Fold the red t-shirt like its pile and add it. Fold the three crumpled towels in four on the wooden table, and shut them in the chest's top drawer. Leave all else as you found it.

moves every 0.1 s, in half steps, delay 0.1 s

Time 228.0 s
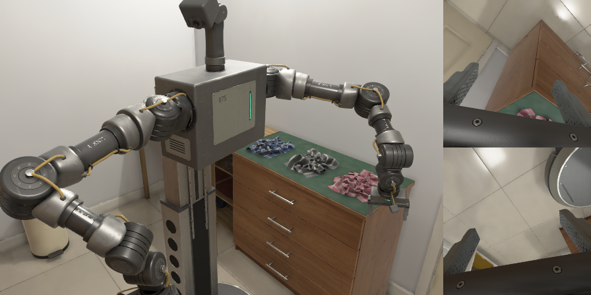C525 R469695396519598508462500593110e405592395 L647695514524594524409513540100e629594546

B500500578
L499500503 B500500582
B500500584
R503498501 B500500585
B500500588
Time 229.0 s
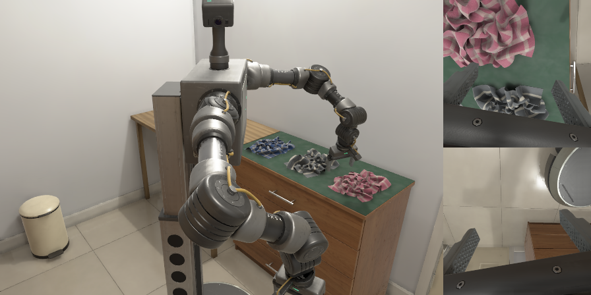C525 R551694413511598517416500555110e499592375 L631695611506594533403513481100e597594627

B500500585
B500500581
B500500579
B500500575
B500500572
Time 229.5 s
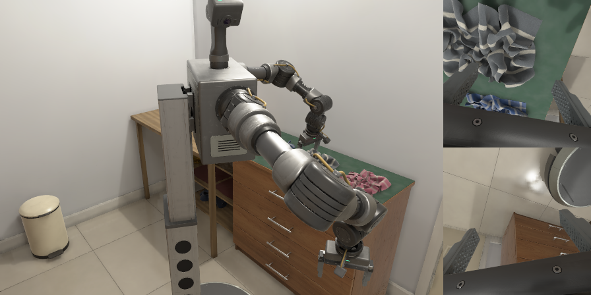C525 R585694439506598520404500527110e546592387 L602695652496594534413513453100e565594657

B500500567
B500500562
R498500499 L500500500 B500500556
L501500498 B500500550
R499500497 B500500544
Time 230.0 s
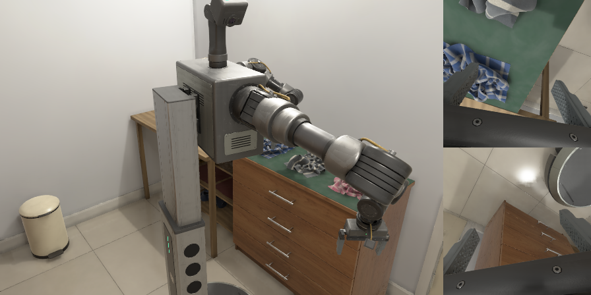C525 R605694465501598520400500504110e580592406 L571695676488594532426513434100e534594672

L501498498 B500500538
B500500532
R498500499 B500500525
L501500498 B500500518
R498500496 L503500497 B500500511
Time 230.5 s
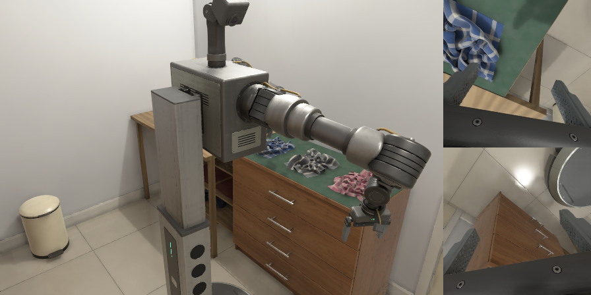C525 R613695482498598520400500490110e596592420 L552695686484594530436513425100e516594678

R500500497
hold
hold
hold
hold
